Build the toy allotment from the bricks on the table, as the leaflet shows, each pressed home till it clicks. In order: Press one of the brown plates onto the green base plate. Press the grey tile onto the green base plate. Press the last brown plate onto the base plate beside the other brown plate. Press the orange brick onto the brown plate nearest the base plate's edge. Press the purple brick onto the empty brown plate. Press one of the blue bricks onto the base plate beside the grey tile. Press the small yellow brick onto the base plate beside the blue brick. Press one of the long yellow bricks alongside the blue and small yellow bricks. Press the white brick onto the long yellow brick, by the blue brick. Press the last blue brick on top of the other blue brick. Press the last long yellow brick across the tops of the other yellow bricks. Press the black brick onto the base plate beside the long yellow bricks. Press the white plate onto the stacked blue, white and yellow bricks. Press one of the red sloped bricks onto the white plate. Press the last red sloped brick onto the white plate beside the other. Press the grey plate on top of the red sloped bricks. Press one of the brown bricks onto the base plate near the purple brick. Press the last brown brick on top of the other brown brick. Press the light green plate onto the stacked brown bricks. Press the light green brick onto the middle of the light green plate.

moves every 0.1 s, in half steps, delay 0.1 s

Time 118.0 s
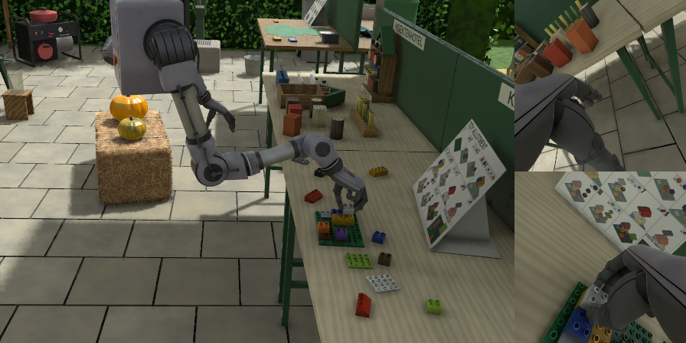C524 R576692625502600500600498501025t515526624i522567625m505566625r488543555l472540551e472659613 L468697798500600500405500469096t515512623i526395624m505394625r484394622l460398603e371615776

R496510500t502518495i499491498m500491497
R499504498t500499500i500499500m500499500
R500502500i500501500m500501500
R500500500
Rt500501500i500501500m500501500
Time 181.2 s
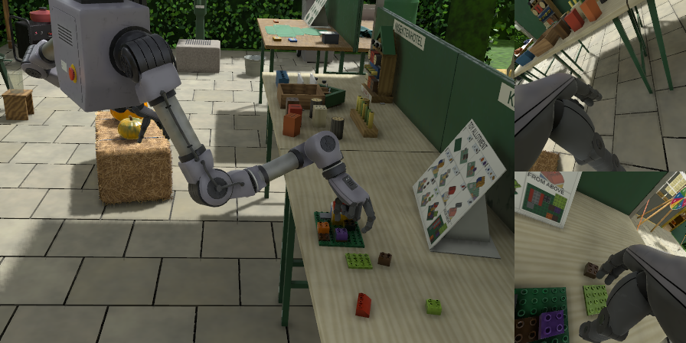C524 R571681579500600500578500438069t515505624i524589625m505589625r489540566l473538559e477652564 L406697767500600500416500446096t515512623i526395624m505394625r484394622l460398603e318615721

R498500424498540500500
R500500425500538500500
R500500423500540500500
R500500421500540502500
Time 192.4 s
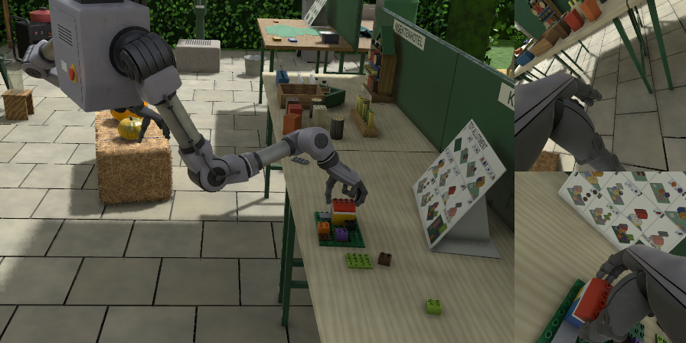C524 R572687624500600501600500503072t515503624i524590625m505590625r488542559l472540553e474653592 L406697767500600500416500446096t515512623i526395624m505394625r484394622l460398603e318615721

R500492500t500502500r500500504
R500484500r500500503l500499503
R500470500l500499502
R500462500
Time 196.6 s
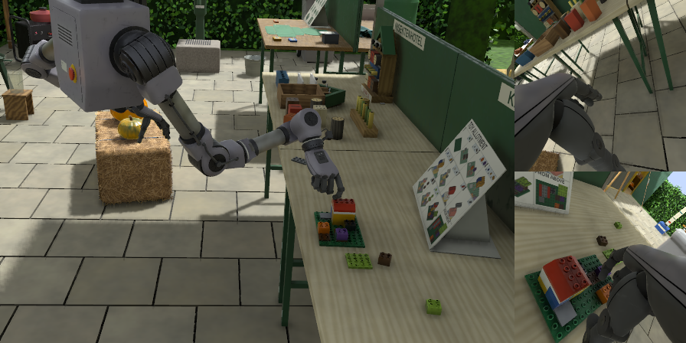C524 R557681620501600499549499413033t516513612i524580613m505543574r489540566l473538560e472649608 L406697767500600500416500446096t515512623i526395624m505394625r484394622l460398603e318615721

hold
B502502501
B506508505
B513518511
B520528517
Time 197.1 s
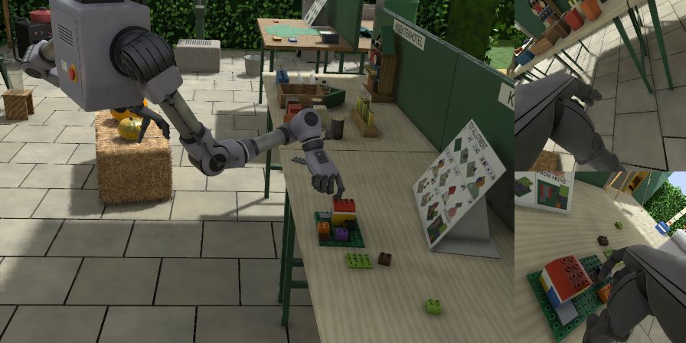C524 R558681622501600499549499413033t516513612i524580613m505543574r489540566l473538560e472649610 L405698768500600500416500445096t515512623i526395624m505394625r484394622l460398603e318615722

B527536522
B532543527
B536549530
B539554533
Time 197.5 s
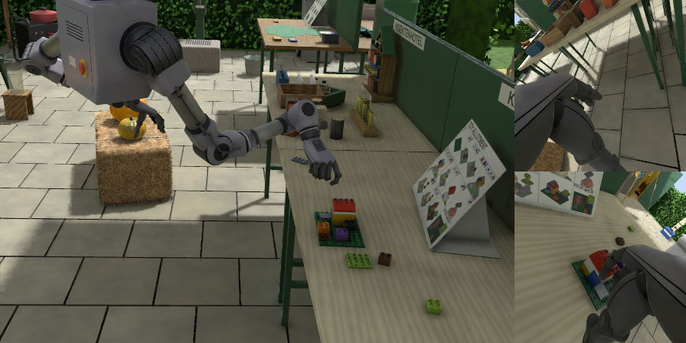C524 R558681649501600499554499416033t516513612i524580613m505543574r489540566l473538560e474649632 L397697786500600500420500440096t515512623i526395624m505394625r484394622l460398603e313615734

B540555534
B539555534
B538554533
B535549530
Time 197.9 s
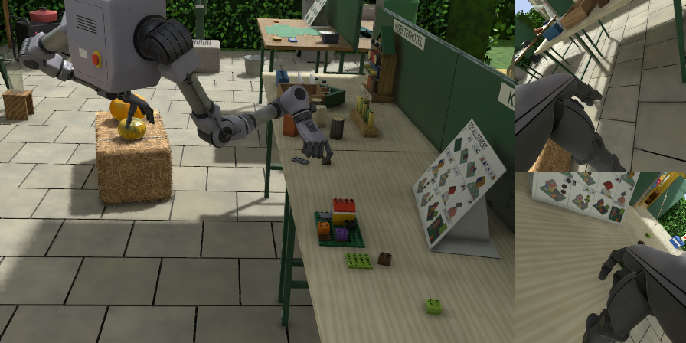C524 R555681692501600499562499422033t516513612i524580613m505543574r489540566l473538560e473649667 L382697813500600500426500433096t515512623i526395624m505394625r484394622l460398603e303615753

B532543527
B526534521
B520526516
B512517511
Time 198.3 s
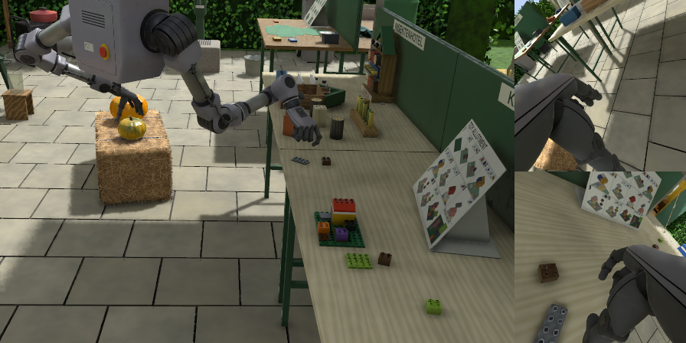C524 R550681728501600499568499427033t516513612i524580613m505543574r489540566l473538560e470649695 L367697834500600500432500427096t515512623i526395624m505394625r484394622l460398603e294615768

hold
hold
hold
hold
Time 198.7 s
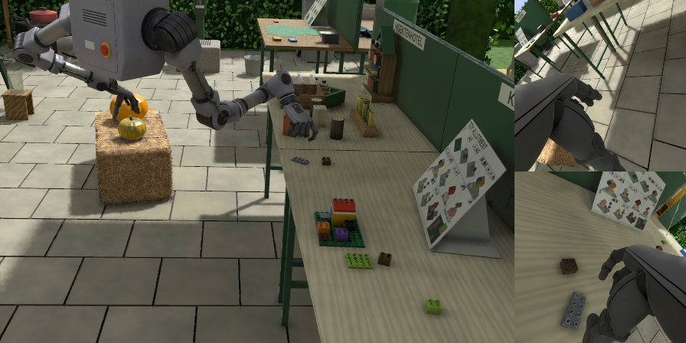C524 R548681736501600499570499428033t516513612i524580613m505543574r489540566l473538560e468649702 L363697838500600500433500426096t515512623i526395624m505394625r484394622l460398603e291615771

hold
hold
hold
R500516500
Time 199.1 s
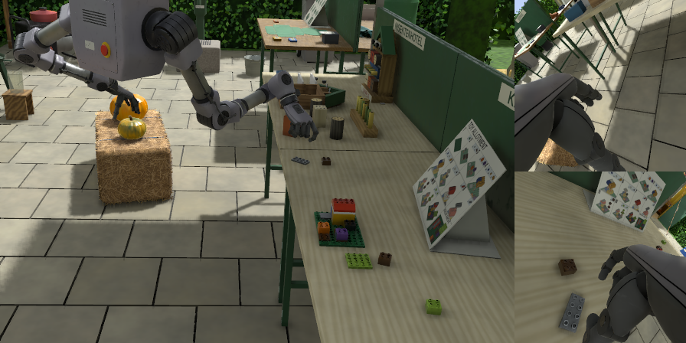C524 R548681735501600499570499428033t516513612i524580613m505543574r489540566l473538560e469649702 L363697838500600500433500426096t515512623i526395624m505394625r484394622l460398603e291615771

R500532502
R498550502
R500558500
R500550500
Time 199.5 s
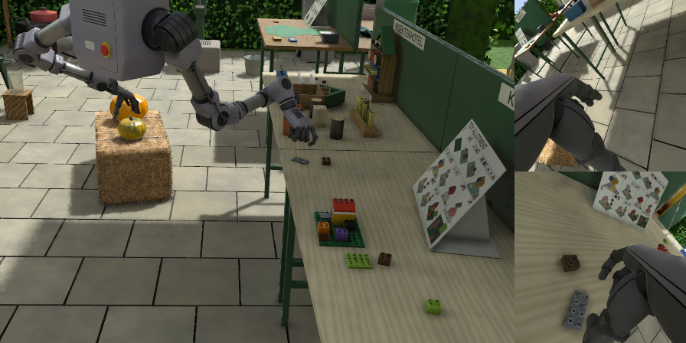C524 R548687736501600499570499428033t516513612i524580613m505543574r489540566l473538560e468649701 L363697838500600500433500426096t515512623i526395624m505394625r484394622l460398603e291615771

R500532500
R500514500
hold
hold
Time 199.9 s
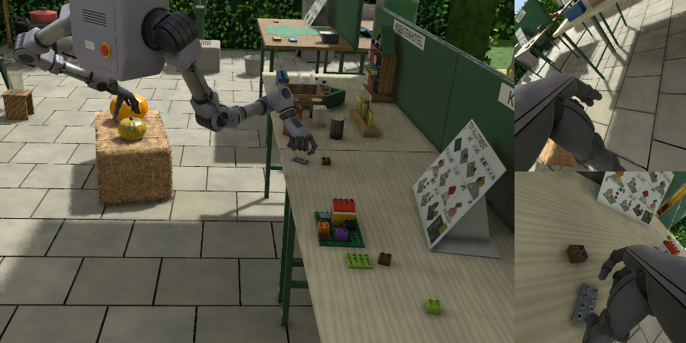C524 R548695736501600499570499428033t516513612i524580613m505543574r489540566l473538560e468650701 L363697838500600500433500426096t515512623i526395624m505394625r484394622l460398603e291615771

hold
hold
R500506500
R500512498500498502500
R498520498
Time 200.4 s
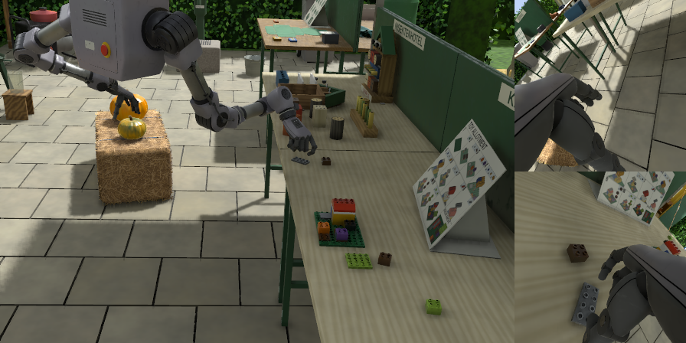C524 R548695735501600499570499428033t516513612i524580613m505543574r489540566l473538560e468650700 L363697838500600500433500426096t515512623i526395624m505394625r484394622l460398603e291615771

R498526498
R498528498
R500522498
R500514500
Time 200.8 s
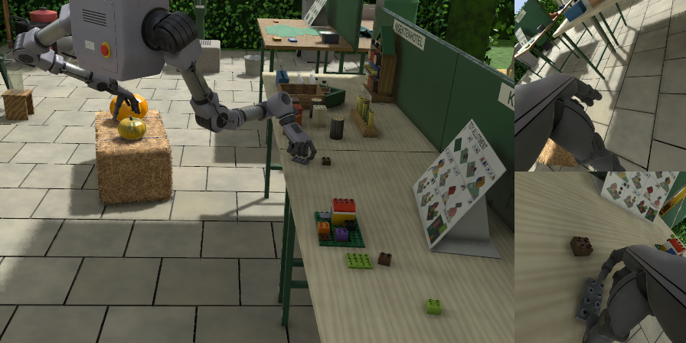C524 R548700735500600499570499429033t516513612i524580613m505543574r489540566l473538560e468650700 L363697838500600500433500426096t515512623i526395624m505394625r484394622l460398603e291615771

R500510500t500502498i500498498
R500506502t500505497i500495497
R500506500
Rt500501500i500496499
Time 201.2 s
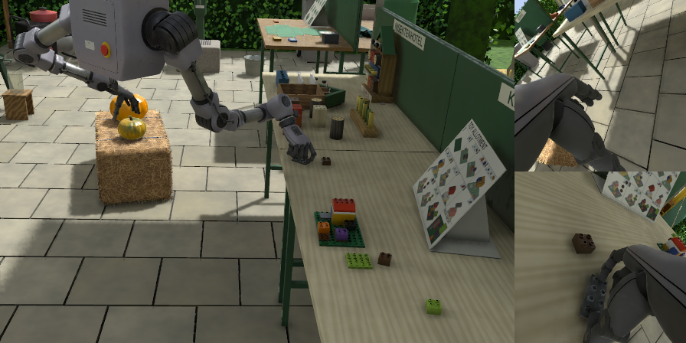C524 R548702735500600499570499429030t515515609i524577610m505543574r489540566l473538560e468650700 L363697838500600500433500426096t515512623i526395624m505394625r484394622l460398603e291615771

Rt500502500i500498500m500500499r500500499
Rt501505500i500495499m500500497r500500497l500500498
Rt501509499i500493498
Rm500500497r500500497l500500497
R500498500i500492498m500500497r500500497
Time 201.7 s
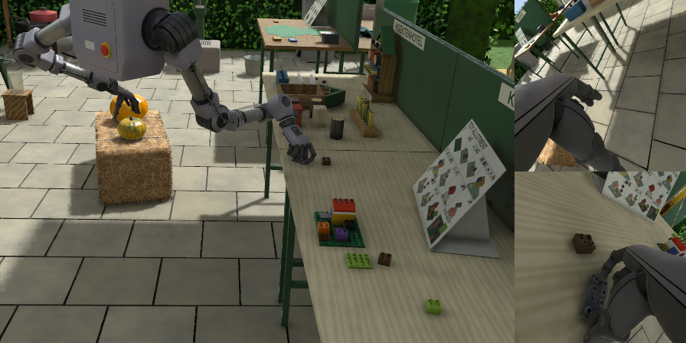C524 R548702735500600499570499429029t515515609i524576610m505543572r489540564l473538558e468650700 L363697838500600500433500426096t515512623i526395624m505394625r484394622l460398603e291615771

R500490500m500500497l500500498
R500478500m500500497r500500497l500500498
R500464498
R499440490500498500500m500500497r500501497l500500498
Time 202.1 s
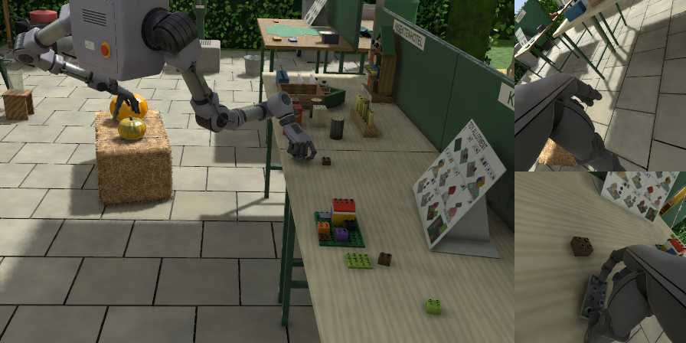C524 R548699735500600499570499429029t515516610i524577611m505543568r489540560l473538555e468650700 L363697838500600500433500426096t515512623i526395624m505394625r484394622l460398603e291615771

R499420478500494500500
R499416447500484500500m500500497r500501498l500501498
R497430419500474500500
R494458394498468500500m500501498r500501498l500501498
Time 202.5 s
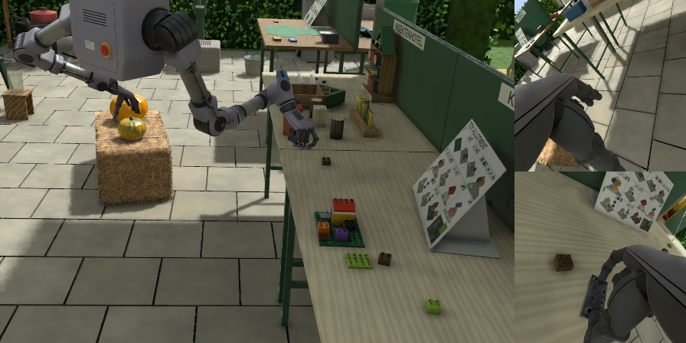C524 R548684728501600500576500435029t515516610i524577610m505543565r488541557l473538553e467652696 L364697838500600500433500426096t515512623i526395624m505394625r484394622l460398603e291615771

R493482386498466502500
R493496384500466502500
R493498384500466500500m500501499r500501500l500501499
R493500384500466500500
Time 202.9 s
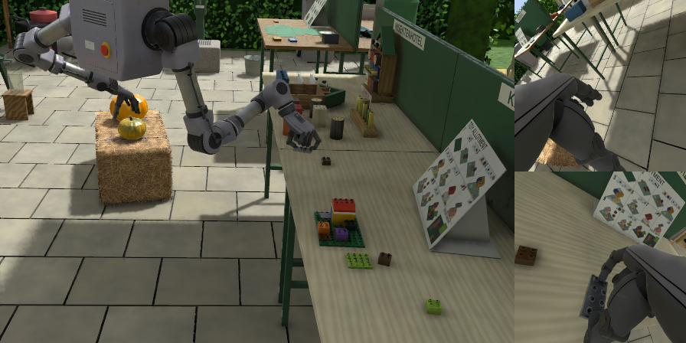C524 R546680704500600500589500455030t515516610i524577610m505544563r488542556l473539552e464659670 L363697838500600500433500426096t515512623i526395624m505394625r484394622l460398603e291615771

R493500386500464500500
R494500396500468500500
R496498411500474500500
R496498439500480500500
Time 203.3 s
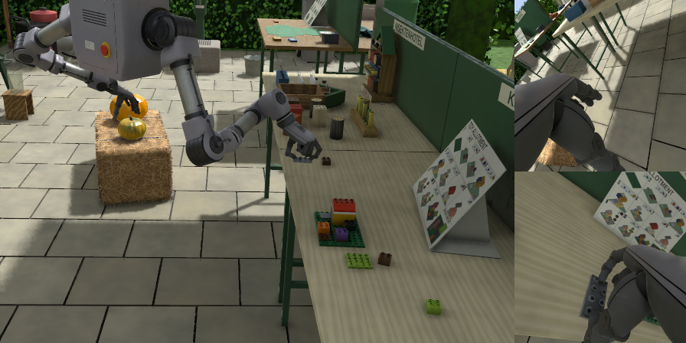C524 R545680682501600499597499477030t515516610i524577610m505545563r488543556l472540551e468651629 L363697838500600500433500426096t515512623i526395624m505394625r484394622l460398603e291615771

R497500461500486502500
hold
R501500496
hold
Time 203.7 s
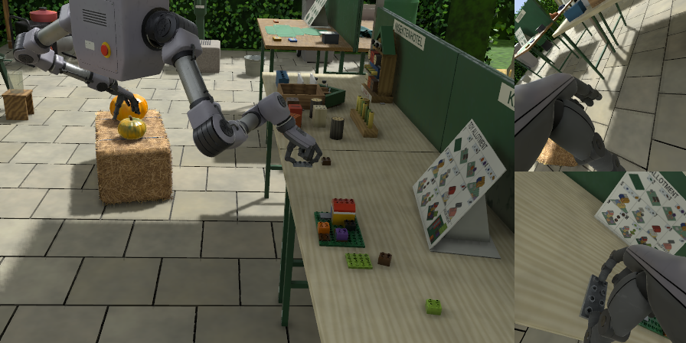C524 R544680675500600499599500485030t515516610i524577610m505545563r488543556l472540551e476634608 L364697838500600500433500426096t515512623i526395624m505394625r484394622l460398603e291615771

hold
hold
hold
B499497500
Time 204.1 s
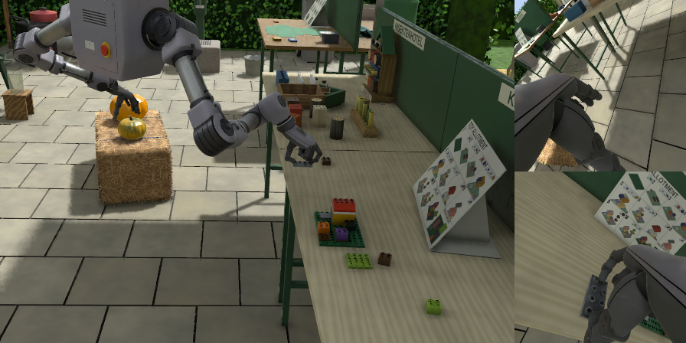C524 R544680674500600499599500485030t515516610i524577610m505545563r488543556l472540551e476633608 L363697838500600500433500426096t515512623i526395624m505394625r484394622l460398603e291615771

B495488500
B490476500
B486463500
R503498494 B482452500
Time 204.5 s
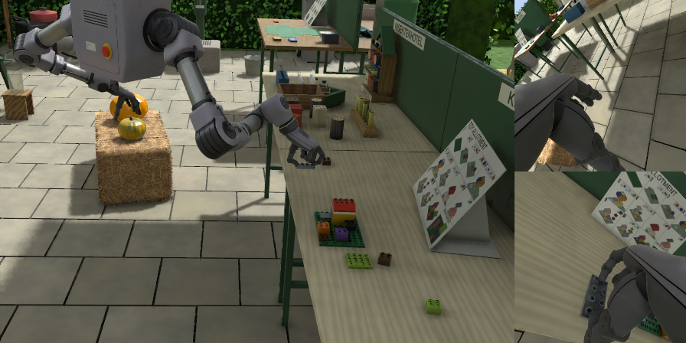C524 R547680669500600499599500485030t515516610i524577610m505545563r488543556l472540551e478633603 L366697832500600500433500426096t515512623i526395624m505394625r484394622l460398603e293615766

B479445500
B477441500
B476439500
B477440500
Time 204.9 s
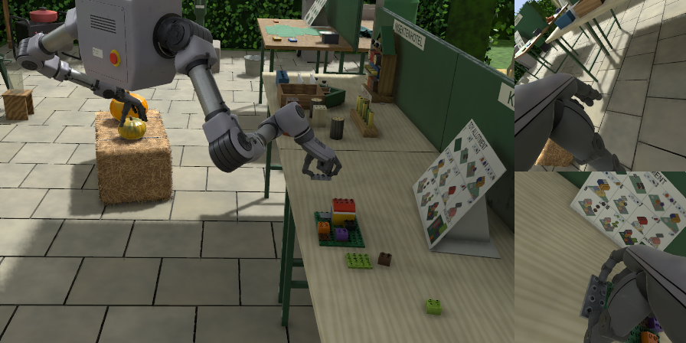C524 R558680646500600499599500485030t515516610i524577610m505545563r488543556l472540551e489633583 L378697810500600500433500426096t515512623i526395624m505394625r484394622l460398603e304615746

B479445500
B482452500
B485462500
B490473500
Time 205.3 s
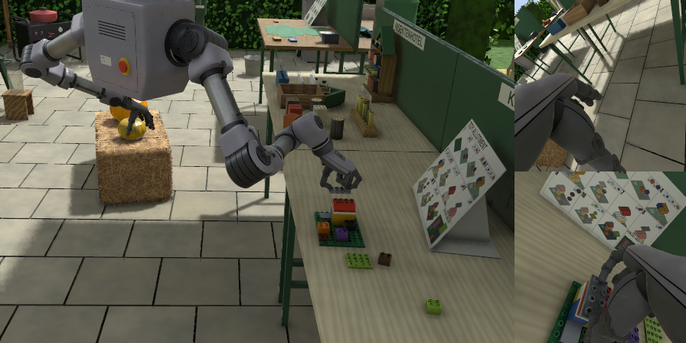C524 R569680624500600499599500485030t515516610i524577610m505545563r488543556l472540551e500633560 L389697788500600500433500426096t515512623i526395624m505394625r484394622l460398603e315615723

B495486500
hold
hold
Rt502509498l500501500
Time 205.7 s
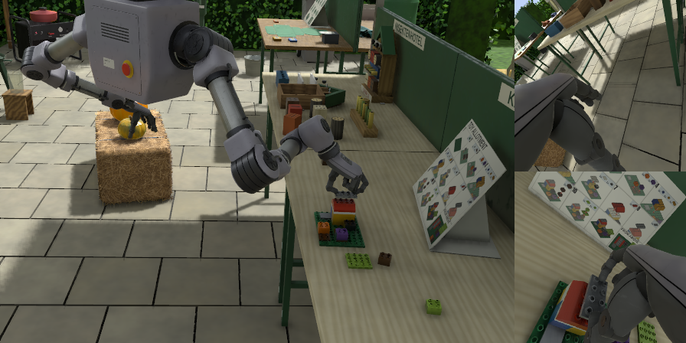C524 R572680620500600499599500485030t515516610i524577610m505545563r488543556l472540551e504633553 L391697783500600500433500426096t515512623i526395624m505394625r484394622l460398603e319615716

hold
hold
hold
hold
R500502500
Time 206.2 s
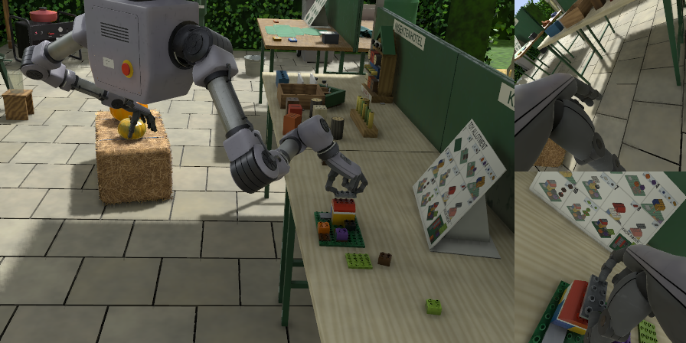C524 R572680620500600499599500485030t515516610i524577611m505545563r488543556l472541551e504633553 L391697784500600500433500426096t515512623i526395624m505394625r484394622l460398603e319615716

R500506498500500498500
R498510498
R496514499500500498500
R498512500
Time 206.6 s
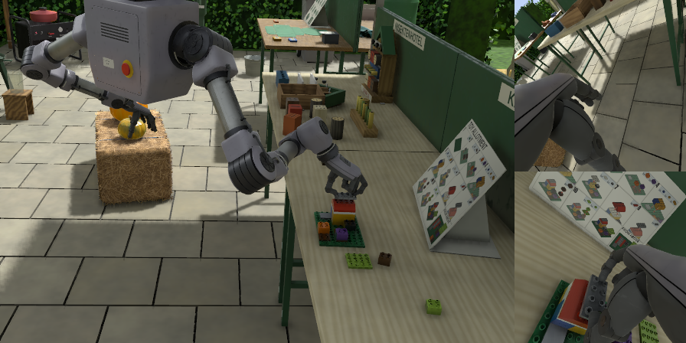C524 R572681620501600500599499485030t515516610i524577611m505545563r488543556l472541551e502634553 L391697783500600500433500426096t515512623i526395624m505394625r484394622l460398603e319615716

R500510500
R502508498
R500506500
R500504500
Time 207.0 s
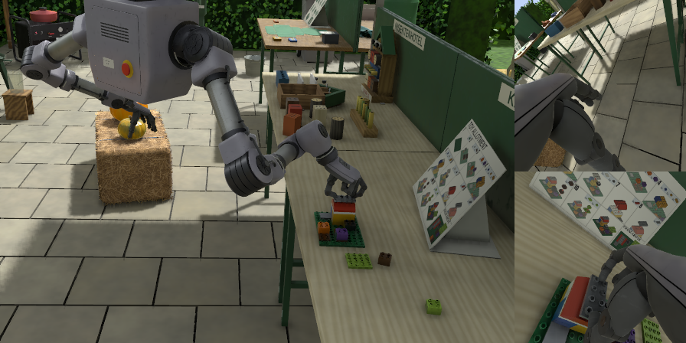C524 R572683620501600500599499485030t515516610i524577611m505545563r488543556l472541551e500636555 L391697783500600500433500426096t515512623i526395624m505394625r484394622l460398603e319615716

R498504500
hold
hold
hold
R498506500t503514497i499487495m500500501
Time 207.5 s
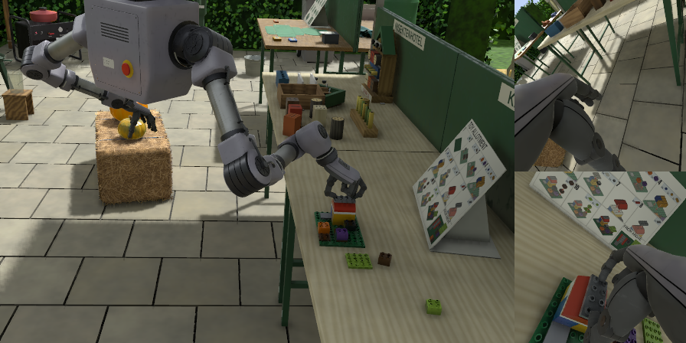C524 R572684620502600500599498485030t515516609i524577611m505545563r488543556l472541551e499637555 L391697783500600500433500426096t515512623i526395624m505394625r484394622l460398603e319615716

R498508500t503519496i499482493
R494514499t503519495
R492522499500500502500
R490528499m500500499
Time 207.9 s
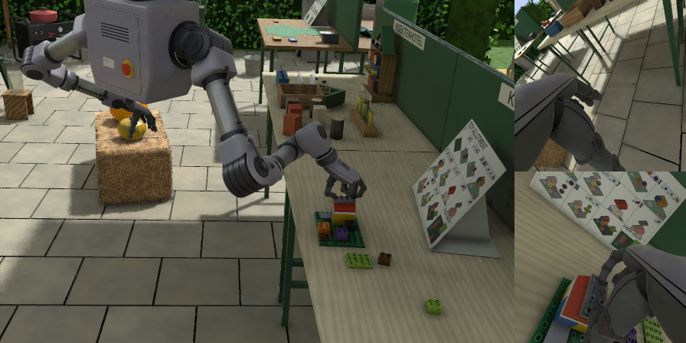C524 R571684620502600500599498485030t515516609i524577610m505545563r488543556l472541551e499638555 L391697783500600500433500426096t515512623i526395624m505394625r484394622l460398603e319615716

R488532498499500504500t501519496
R486532498
R486534498
hold
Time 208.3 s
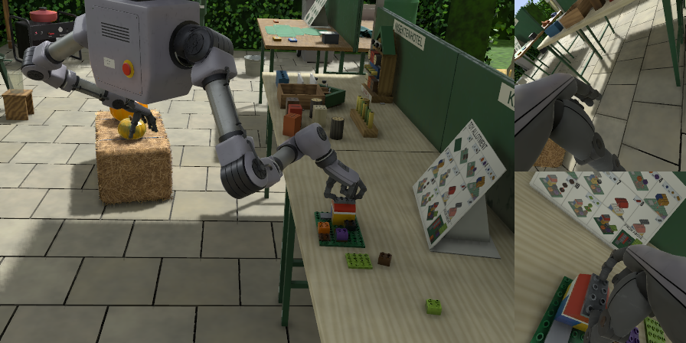C524 R571685620502600500599498485030t515517608i524578609m505545563r488543556l472541551e497639556 L392697783500600500433500426096t515512623i526395624m505394625r484394622l460398603e319615716

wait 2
R490524499
R492518499t501514498i499485496
R496510499t500505500i499495500
R498504500t500499500i500500501
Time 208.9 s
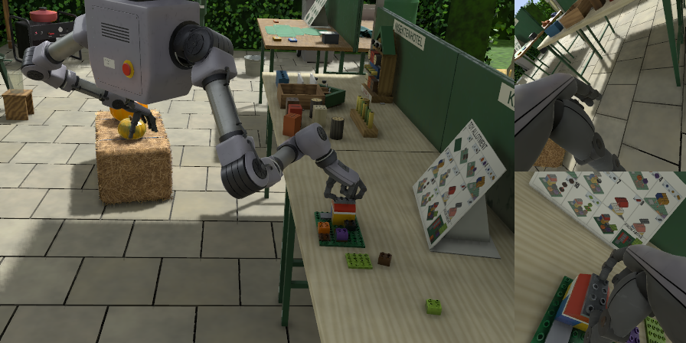C524 R571685620502600500599499485030t515517608i524578609m505545562r488543556l472541551e497639556 L392698783500600500433500426096t515512623i526395624m505394625r484394622l460398603e319615716

R498502500i500501502
R500500500t500499499
Rt500498499i500502503
R500500500500500502500t500496502i500504506
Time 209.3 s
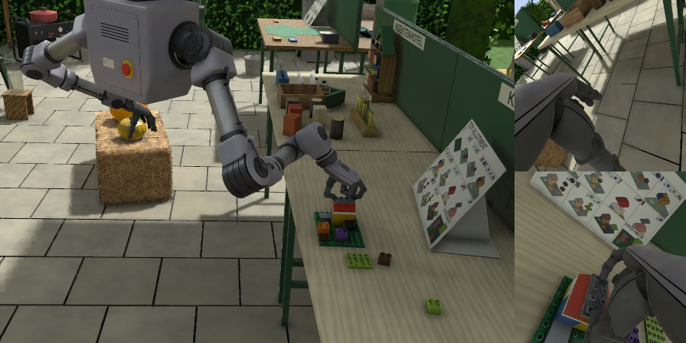C524 R571685620501600500599499485030t515516608i524578609m505545562r488543556l472541551e499638556 L391697784500600500433500426096t515512623i526395624m505394625r484394622l460398603e319615716

R498494500t500492507i500506508m500499503r500499503l500499502
R498486500t500491508i500507509m500498507r500498506l501498505
R500474500t500496505i501510508m500498507r500497507l501497506
R502464500t500501501i501509505m500499507r500499505l500498505
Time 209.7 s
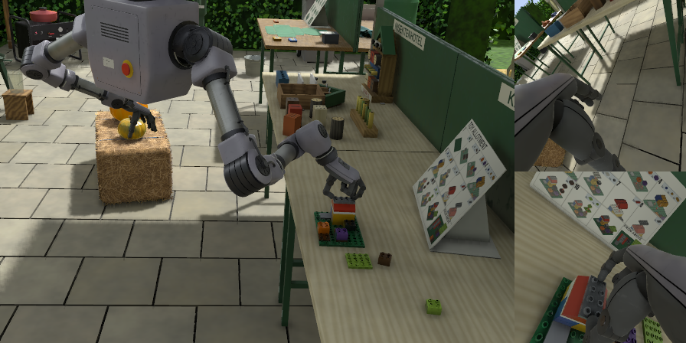C524 R571684620501600500599499485036t515511613i524579615m505544564r488542558l472540552e500636554 L391697783500600500433500426096t515512623i526395624m505394625r484394622l460398603e319615716

R502466500i500500499m500500505r500499504l500499504
R500478500i500495496
R498488500m500501502r500500502
Ri500498498
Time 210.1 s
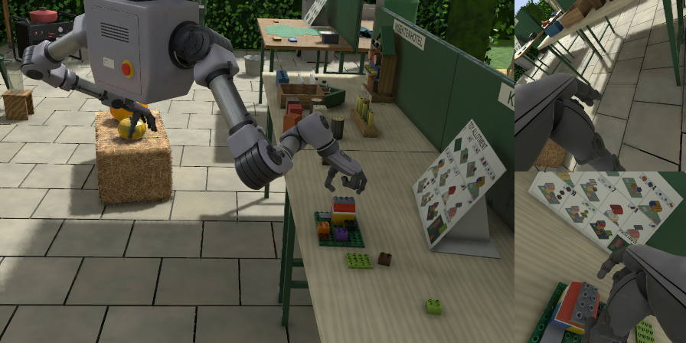C524 R571677620500600500599500485038t515510615i524585619m505543573r489540565l473537559e507629551 L391697783500600500433500426096t515512623i526395624m505394625r484394622l460398603e319615716

R500500500
hold
hold
hold
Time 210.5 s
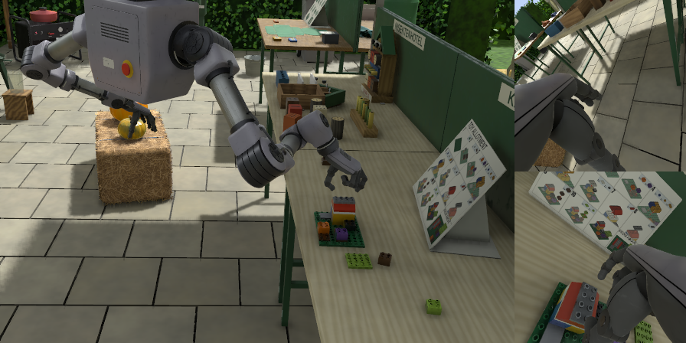C524 R571676620500600500599500485038t515510615i524583617m505544574r489540566l473537559e507628550 L391697783500600500433500426096t515512623i526395624m505394625r484394622l460398603e319615716

Rt500498502i500503503m500500504
Rt500492507i501510507m500504522
Rt500484509i501518508m500526544
Rt500481505i502518504m500552545
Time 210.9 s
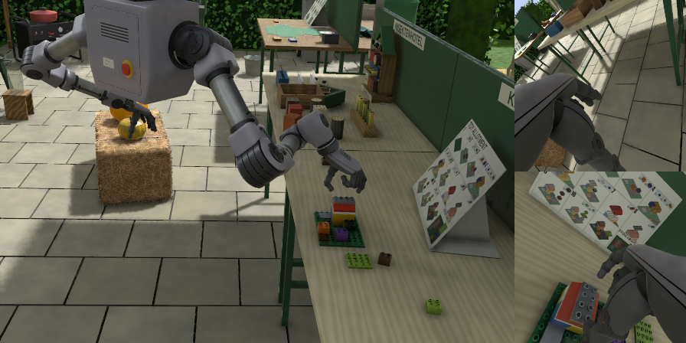C524 R571676620500600500599500485047t515505620i525590622m505544588r489540566l473537559e507628550 L391697783500600500433500426096t515512623i526395624m505394625r484394622l460398603e319615716

Rm500552527
Rm500538507
Rt500497500i500501500m500518500
hold
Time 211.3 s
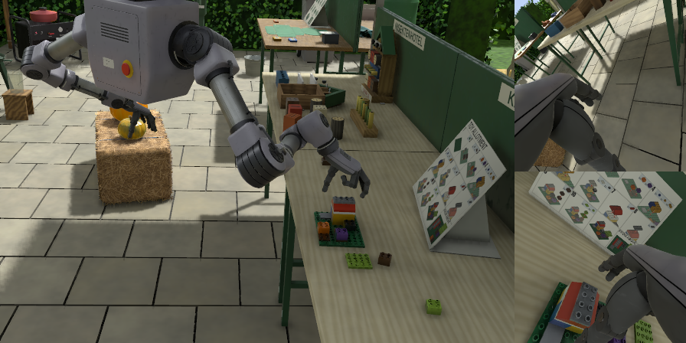C524 R571676620500600500599500485096t515489623i526605624m505601625r489540566l473537559e507628550 L391697783500600500433500426096t515512623i526395624m505394625r484394622l460398603e319615716

R500500502t500506501i500496501m500498500
R501500510500496500500t500511501i499492501m500492500
R501500524500488500500t500512501i499490501m500489500
R500500548500478500500t500511500i499493499m500489500
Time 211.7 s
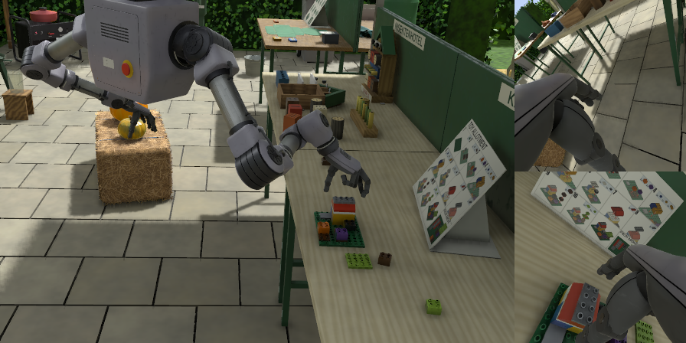C524 R571676621500600500599500487087t515496624i525597627m505600625r489540566l473537559e507630551 L391697783500600500433500426096t515512623i526395624m505394625r484394622l460398603e319615716

R501500571500468500500t500510500m500489500
R501500585500462500500t500510500i500496499m500489500
R500500589500460500500t500511500i499494500m500489500
R502500591500460500500t500511500i499491500m500489500
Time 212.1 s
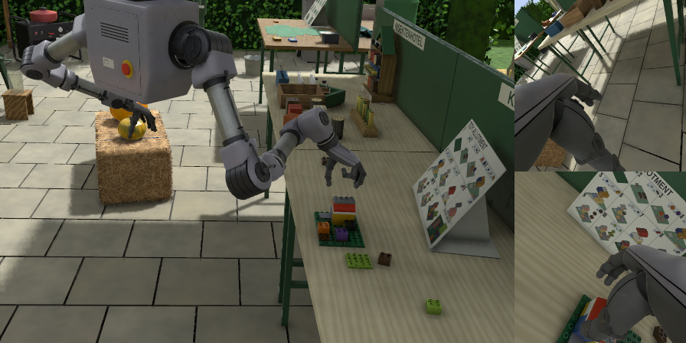C524 R571676636500600500599500510064t515509624i524590626m505586625r489540566l473537559e500644565 L391697784500600500433500426096t515512623i526395624m505394625r484394622l460398603e319615716

R500500591500460498500t500510500i499490500m500489500
R500500589500460498500t500503500i499490500m500495500
R500500589500458500500t500502500i499494500m500496500
R502500589500460500500t500502500i500495500
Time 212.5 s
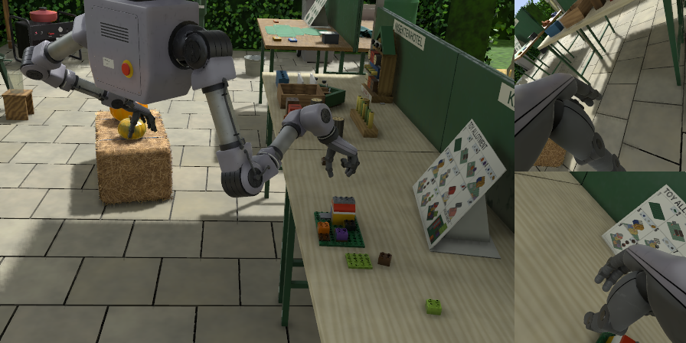C524 R571676655500600500592500538043t515518624i523578626m505575625r489540566l473537559e496655587 L391697784500600500433500426096t515512623i526395624m505394625r484394622l460398603e319615716

R502500591502458500500t500501500i500498500
R500500589502460500500t500508499i500495499m500495499r500500498l500500499
R500500589500460500500t500501500i500498500m500500499r500500501l500500501
R500500591500460500500i500499500m500501500r500500501
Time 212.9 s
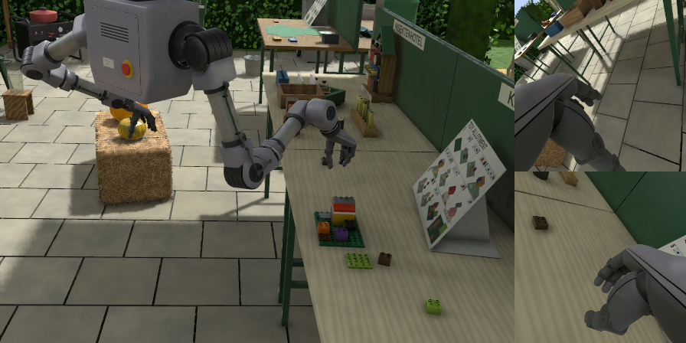C524 R572677674500600500577500564035t515522624i523573625m505571625r489540565l473537559e497658605 L391697783500600500433500426096t515512623i526395624m505394625r484394622l460398603e319615716

R500500591500460500500r500500501l500500501
R502498591500458500500
R502498591500458500500
R502500589502460500500
